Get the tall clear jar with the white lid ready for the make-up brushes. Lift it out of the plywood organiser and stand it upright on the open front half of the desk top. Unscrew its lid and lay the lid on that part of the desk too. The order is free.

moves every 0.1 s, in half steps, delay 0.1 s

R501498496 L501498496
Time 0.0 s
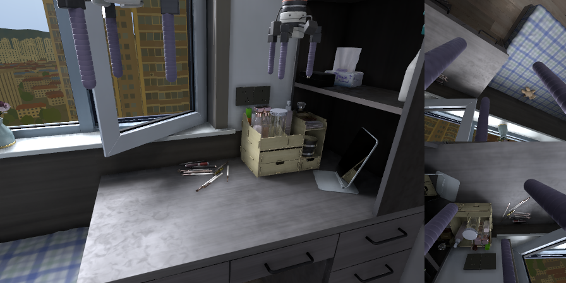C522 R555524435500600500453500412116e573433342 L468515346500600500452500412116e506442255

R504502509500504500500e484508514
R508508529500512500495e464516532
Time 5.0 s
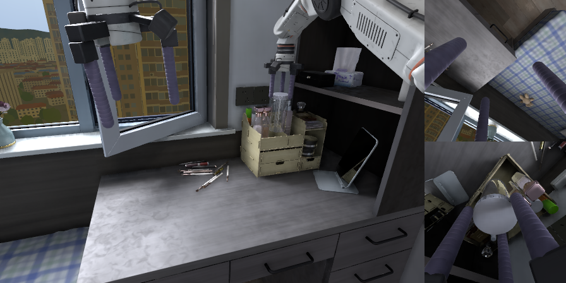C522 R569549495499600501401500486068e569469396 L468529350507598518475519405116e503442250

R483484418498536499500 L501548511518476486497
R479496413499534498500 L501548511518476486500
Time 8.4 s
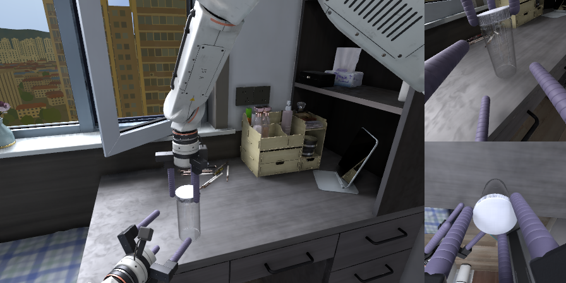C522 R483601396500600500536500593068e522467338 L471616378535514593594502465107e455558233

hold
hold
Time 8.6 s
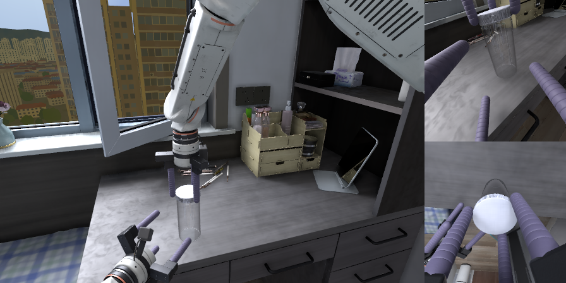C522 R483600396500600500535500593068e522467338 L471616377535514593594502465107e455558233

hold
R501498502
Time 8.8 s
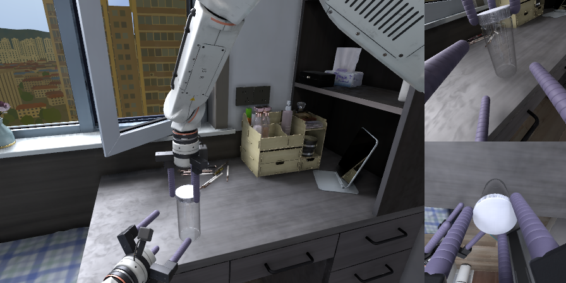C522 R483600396500600500535500593068e522467338 L471616377535514593594502465107e455558233

R501498502 L502496499
hold
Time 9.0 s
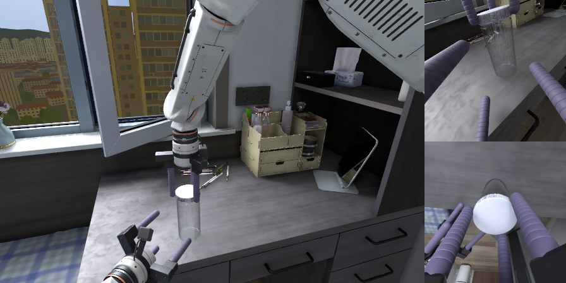C522 R483601397500600500535500594068e522467338 L472616377535514593594502465107e455558233

hold
L502498499
hold
R502500499
R502504499
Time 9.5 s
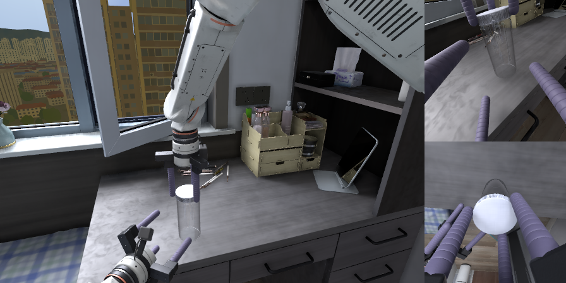C522 R483601397500600500535500594068e522467338 L472616377535514593594502465107e455558232

R502508499
R502510501
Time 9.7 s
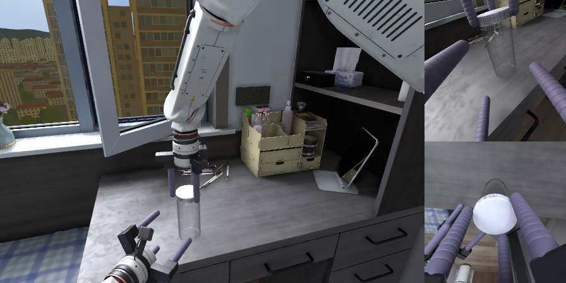C522 R483601397500600500535500594068e522467339 L472616377535514593594502465107e455558232

R502510501
R502510499
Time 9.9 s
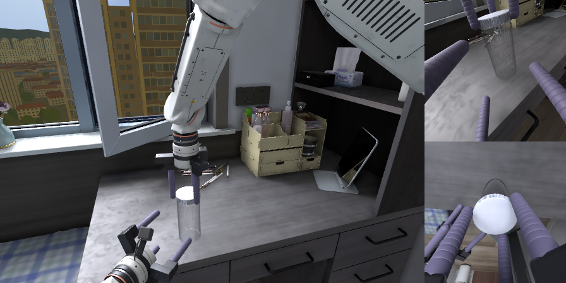C522 R483602397500600500535500594068e521468339 L472616377535514593594502465107e455558232

R502498499
hold
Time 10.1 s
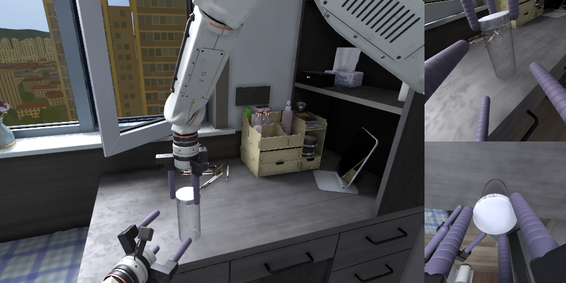C522 R483602396500600500535500594068e522468339 L472616377535514593594502465107e455558232

hold
hold
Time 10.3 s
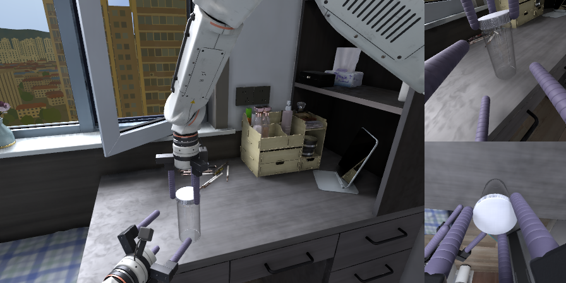C522 R483602397500600500535500594068e522468339 L472616377535514593594502465107e455558233

hold
hold
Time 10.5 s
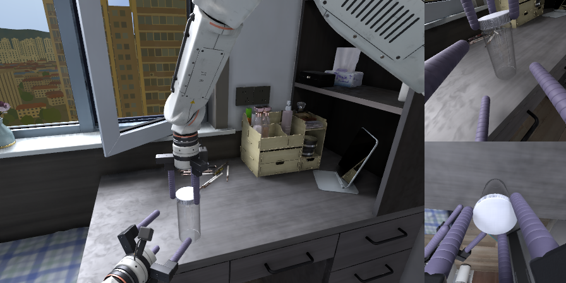C522 R483602397500600500535500594068e522468339 L472616377535514593594502465107e455558232

L511502522
L521510550
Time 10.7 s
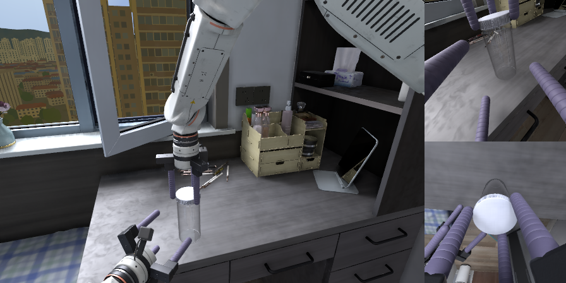C522 R483602396500600500535500594068e522468339 L473617381535514593594502465107e455559234

L533514574
L538516587
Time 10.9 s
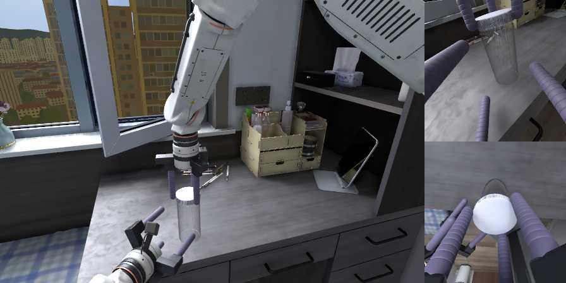C522 R483602397500600500535500594068e522468339 L475618387535514593593502464107e458561242

L535514583
L529510566
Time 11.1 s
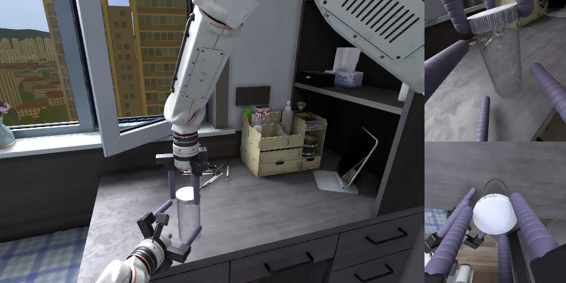C522 R483602397500600500535500594068e522468339 L479620397535514593593501464107e462563252

L521506545
L513502527500498500469
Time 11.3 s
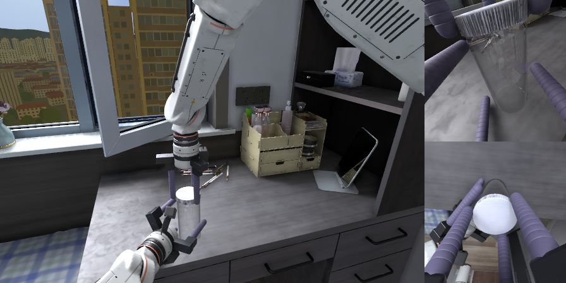C522 R483602397500600500535500594068e522468339 L482621403535514593593501464107e466564257

L507500510
hold
